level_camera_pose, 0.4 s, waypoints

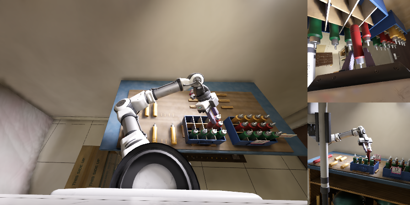R 310 477 264, 53 64 -56, 73 1 69, 30. Base. Camera 1451, 0 79 61, 100 0 0
R578619316553564444573501569030 B500500500

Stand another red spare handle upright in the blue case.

R577623317552564444572501569017
